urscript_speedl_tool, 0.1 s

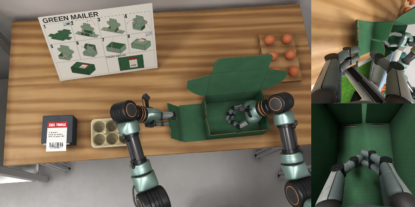R 303 1300 325, -58 81 -5, -11 -2 99, 0, tips 0 -7 145, 12 2 146, -12 1 143. L 52 1223 305, 67 74 7, 73 -68 7, 23, tips 0 25 146, 12 -16 145, -12 -16 145. Base. Camera 1322, 0 96 29, 100 0 0

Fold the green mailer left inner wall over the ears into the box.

speedl(in_tool([0.000, 0.000, 0.000, 0.00, 0.00, 0.00]), a=5) # right
rq_move(255) # right
set_thumb([0.000, 0.000, 0.000]) # right
set_index([0.000, 0.000, 0.000]) # right
set_middle([0.000, 0.000, 0.000]) # right
speedl(in_tool([-0.005, -0.133, -0.045, 0.15, 0.01, 0.02]), a=5) # left
rq_move(186) # left
set_thumb([0.000, 0.000, 0.000]) # left
set_index([0.000, -0.014, 0.001]) # left
set_middle([0.000, -0.022, 0.002]) # left
set_base([0.000, 0.000, 0.00])
